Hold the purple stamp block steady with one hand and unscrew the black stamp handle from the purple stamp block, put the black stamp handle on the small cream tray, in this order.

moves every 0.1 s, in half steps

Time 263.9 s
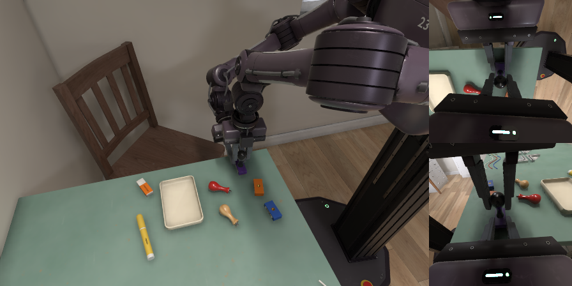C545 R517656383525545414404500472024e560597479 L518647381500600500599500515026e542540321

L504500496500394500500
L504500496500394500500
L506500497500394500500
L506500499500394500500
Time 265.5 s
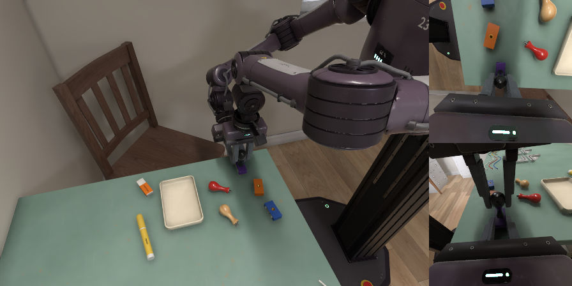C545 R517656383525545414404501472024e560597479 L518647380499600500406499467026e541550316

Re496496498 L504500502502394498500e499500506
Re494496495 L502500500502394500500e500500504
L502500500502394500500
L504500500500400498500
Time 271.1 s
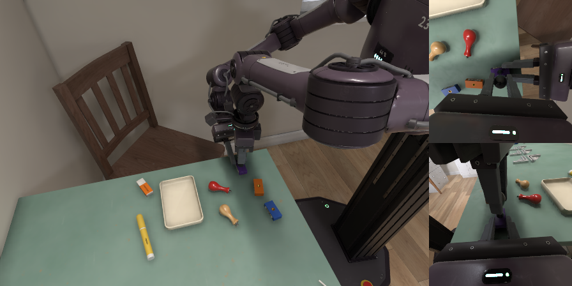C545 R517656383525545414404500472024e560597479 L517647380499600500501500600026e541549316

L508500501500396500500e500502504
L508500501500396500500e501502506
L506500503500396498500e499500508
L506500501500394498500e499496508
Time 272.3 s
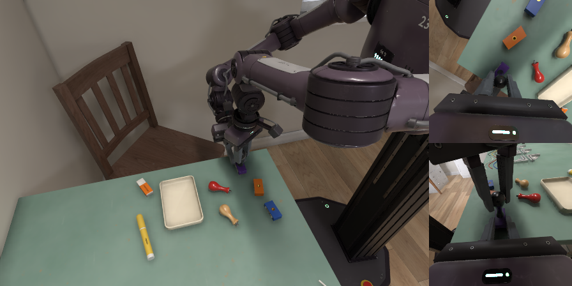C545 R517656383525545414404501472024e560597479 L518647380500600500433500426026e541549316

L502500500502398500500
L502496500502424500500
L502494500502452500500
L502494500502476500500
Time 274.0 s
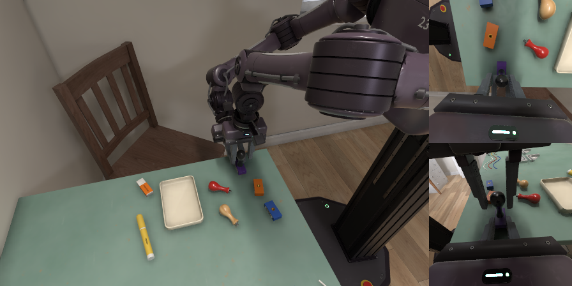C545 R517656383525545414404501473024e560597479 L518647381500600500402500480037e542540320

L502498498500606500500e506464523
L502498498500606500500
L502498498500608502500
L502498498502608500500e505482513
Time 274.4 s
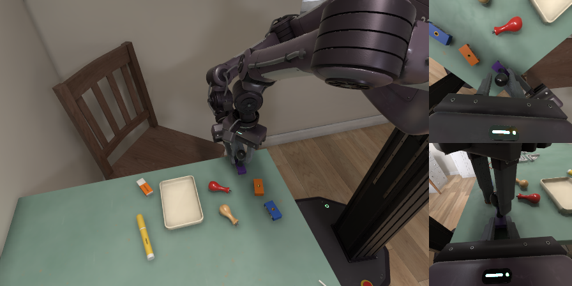C545 R517656383524545414404501473024e560597479 L518647381500600500425500567037e543533325

L502498498500606500500e501496506
L502500498500606500500e500502504
L502498498500606500500e498506500
L502498498500606502500e498506498
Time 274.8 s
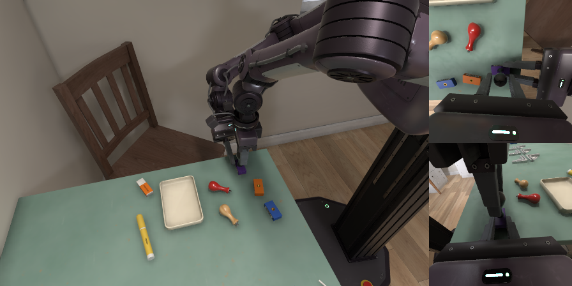C545 R517656383524545414404501473024e560597479 L518647381500600500497500600037e543532326

L502498498500606502500e498506498
L502500498500608500500e500502502
L502500498500608500500e501496506
L502498498500608500500e501496506
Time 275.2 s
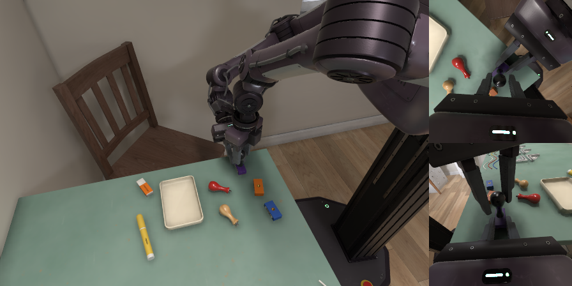C545 R517656383525545414404501473024e560597479 L518647381500600500571500570037e543532326

L502498498500606500500e500500502
L502498498500606500500e500502502
L502498498500608500500e500502502
L502498498500608500500e498506498
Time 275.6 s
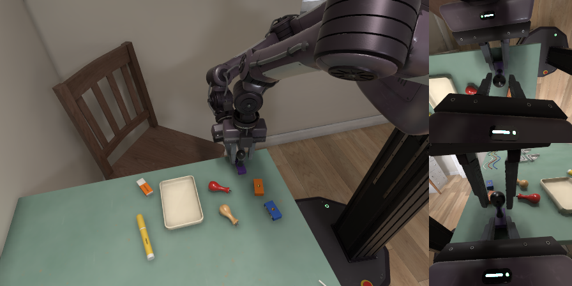C545 R517656383525545414404501473024e560597479 L518647381500600500600500496037e544531326

L502498500500608500500e500502504
L502500500500606500500e500502504
L502498498500606500500
L502498498500600500480
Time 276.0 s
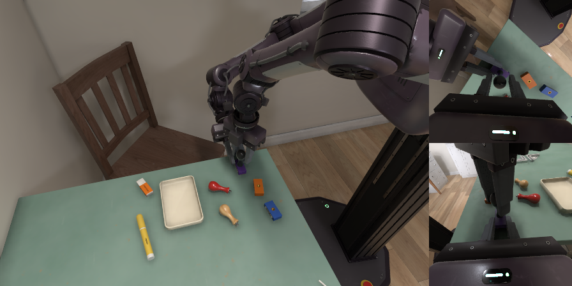C545 R517656383524545414404501473024e560597479 L518647381500600500565500424037e544530327

L502498498500570500500
L502498498500526500500
L502498498500466500500
L502500498500418500500
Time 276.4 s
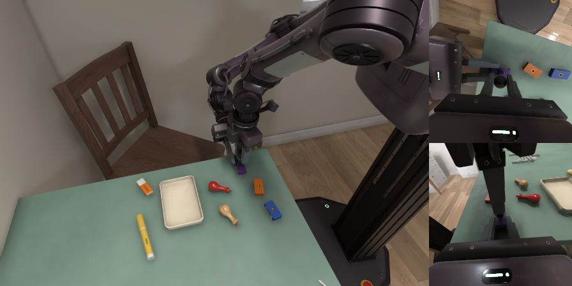C545 R517656383525545414404500473024e560597479 L518647381500600500550500413026e545528328

L502500496502398500500
L502500496500394500500
L502500496500394500500
L504500498500394500500
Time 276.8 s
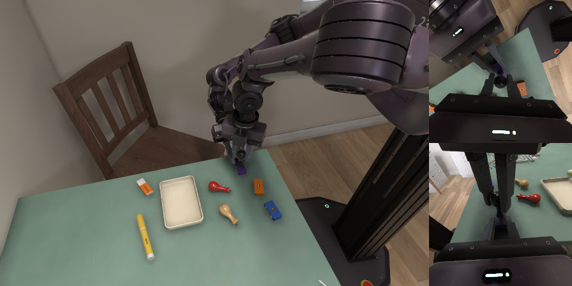C545 R517656383525546414404500472024e560597479 L518647381500600500594500465026e542536323

L504500496500394500500
L504500496500394500500
L504500496500394500500
L506500497500394500500
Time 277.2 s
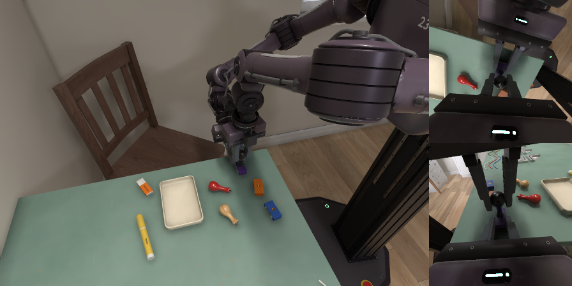C545 R517656383525545414404500472024e560597479 L518647381499600500585500552026e541543319

L506500499500394498500
L506500499500396498500
L506500499500396500500e500510500
L506500499500394500500e498502502
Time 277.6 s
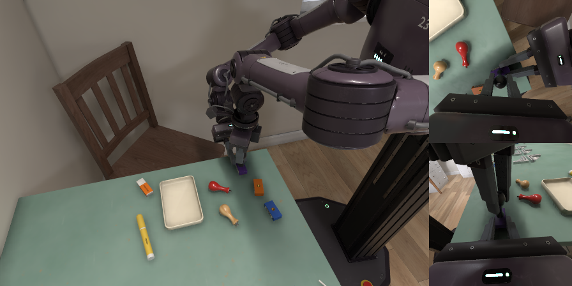C545 R517656383525545414404500472024e560597479 L517647381499600500531500595026e541549316

Re496496498 L506500501500396498500e500502504
L506500501500396498500e499502506
L506500501500396500500e499500506
Re498504496 L506500501500394500500e499498506
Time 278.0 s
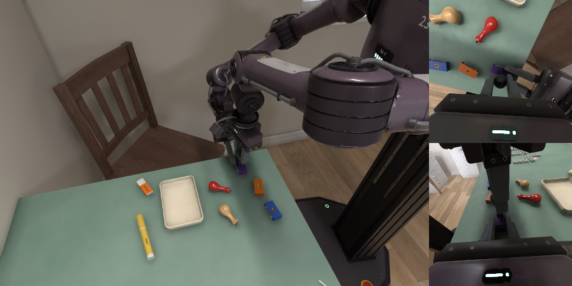C545 R517656383525545414404500472024e560596479 L517647380499600500444499583026e541549316

L506500501500394498500e499502506
L506500501500396498500e500506504
L506500501500396500500e500506504
L506500501500394500500e499500506
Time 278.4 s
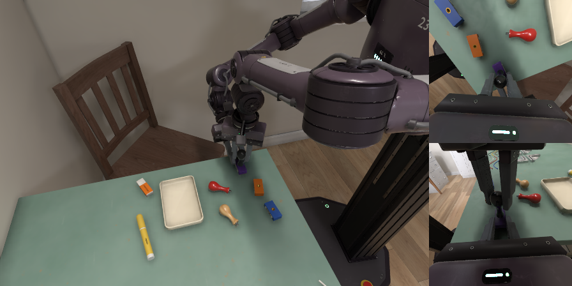C545 R517656383525545414404501472024e560597479 L518647380499600500404499527026e541549316

L506500503502394498500e500498504
L504500502502396498500e502500504
L504500502502396500500e500504502
Re496500498 L504500502502394500500e500504502
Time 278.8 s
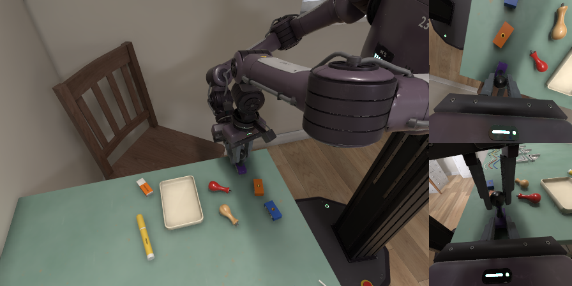C545 R517656383525545414404501472024e560597479 L518646380499600500420499441026e541549316

L504500500502394500500
L502500500502400500500e498526496
L502496500502422498500
L502494498502450500500e498500500
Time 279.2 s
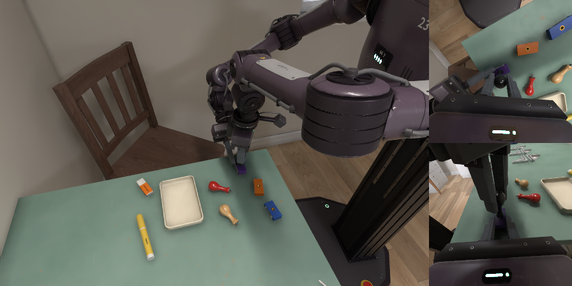C545 R517656383525545414404501473024e560597479 L518646381500600500479500402026e541553315

L502494500502476500500
hold
hold
hold
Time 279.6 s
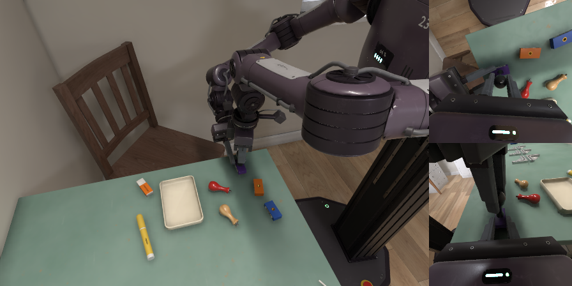C545 R517655383525545414404501473024e560596479 L518646381500600500489500401026e541552316

L502498500500500500511
L502502498500508500500
L504502498502546500500
L504500498502586500500
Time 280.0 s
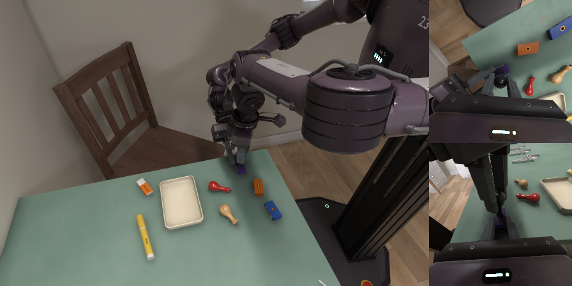C545 R517656383524546414404501473024e560596479 L518646381500600500466500406026e541551316

L504500500500604500500e499468512
L504500500500608500500
L504500500500608500500
L504498500500608500500e502468518
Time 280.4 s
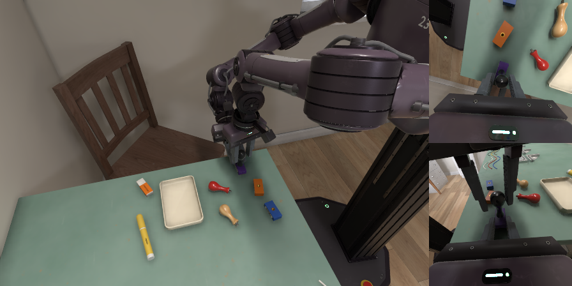C545 R517656383524545414404500473024e560596479 L518647381500600500413500451037e541544318

L502498498500608500500
L502498498500608500500e504466521
L502498498500606500500
L502498498500606500500
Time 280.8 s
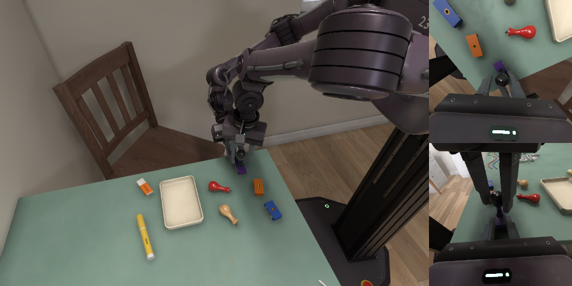C545 R517656383524545414404501473024e560596479 L518646381500600500408500540037e542536322

L502500498500608500500e507468525
L502498498500606500500e506478517
L500498498500606502500e502496504
L502500496500608500500e500500500
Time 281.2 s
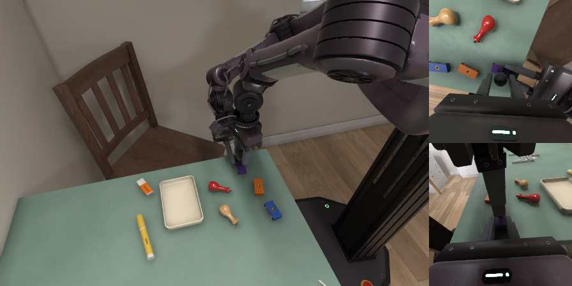C545 R517656383524545414404500473024e560597479 L518647381500600500457500590037e543532325

L502498496500608500500e500500502
L502498498500606500500e500500502
L502498500500606500500e500500502
L502498500500606500500e500502504
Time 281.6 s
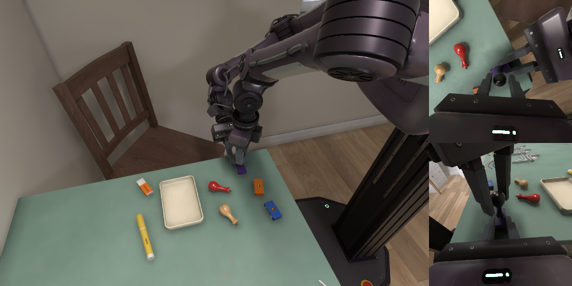C545 R517656383524545414404500473024e560596479 L518647381500600500546500589037e544531326

L502498498502606500500e500502500
L502498498502608500500e500502500
L502498498500608502500e500502502
L502500498500608502500e500502504
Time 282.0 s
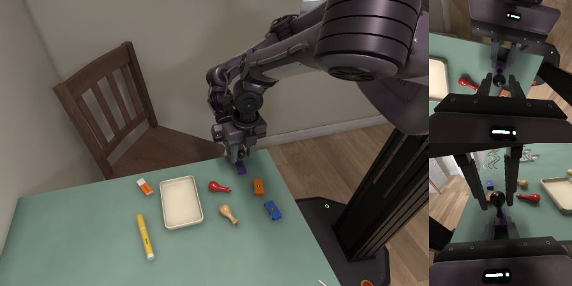C545 R517656383525545414404501473024e560597479 L518646381500600500593500536037e544531326

L502500498500608500500e498506502
L502498498500606500500e498506500
L502498498500606500500e500502504
L502498498500608500500e500502504
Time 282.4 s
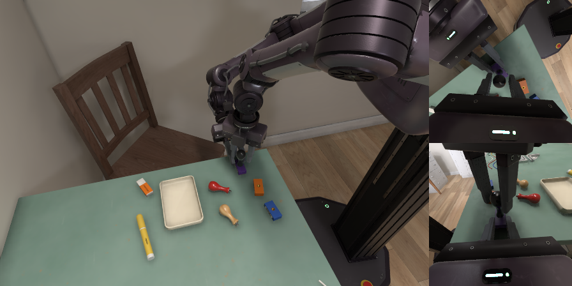C545 R517656383525545414404501473024e560597479 L518647381500600500585500448037e544531326

L502498500500608500500
L502500498500600500480
L502500498500568500500
L502498498
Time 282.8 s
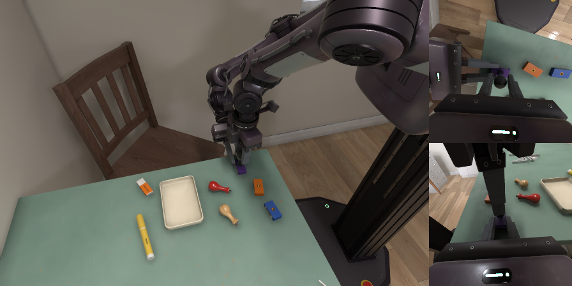C545 R517656383524545414404500473024e560597479 L518647381500600500540500408027e545528329

L502498498500466500500
L502498498500418500500
L502498498500398500500
L502498496500394500500
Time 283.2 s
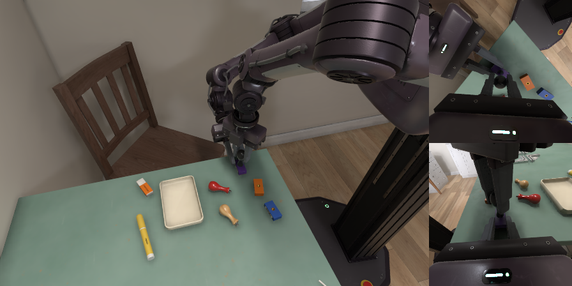C545 R517656383525545414404501472024e560597479 L518647381500600500579500438026e543532325

L502498496500394500500
L504498496500394500500
L504498496500394500500
L504498496500394500500
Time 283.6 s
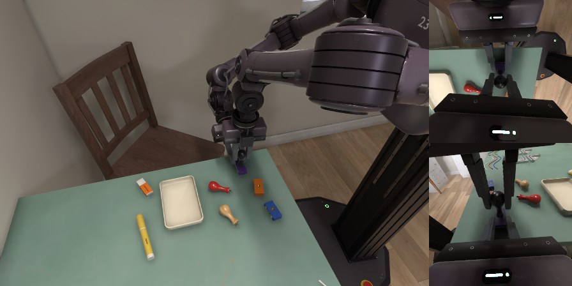C545 R517655383525545414404500472024e560597479 L518646381499600500599500515026e542540320

L504498498500396500500
L504500498500396498500
L506500499500394498500
L506498497500394500500e499526492
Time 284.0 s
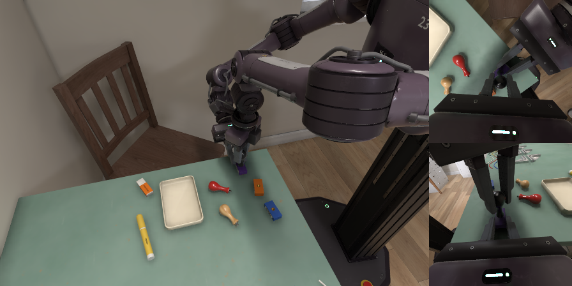C545 R517656383525545414404500472024e560597479 L517647381500600500558500582026e541547317

L506498499500396500500e498508498
L506498499500396498500e498508500
L506498501500394498500e500504504
Re496500498 L506498501500394498500e500500504
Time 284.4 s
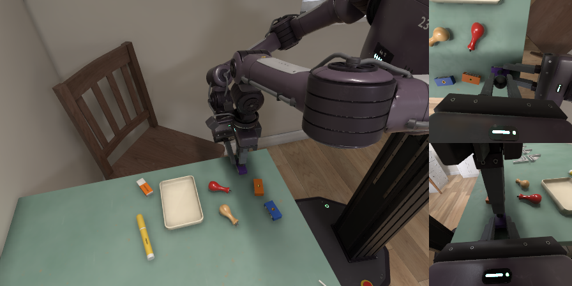C545 R517656383525545414404500472024e560597479 L517647380500600500480500598026e541549316

Re496498498 L506498501502396500500e500498504
Re498500498 L508498501502396500500e500496504
L506498501500396498500e499500506
L506498503500396498500e498506504
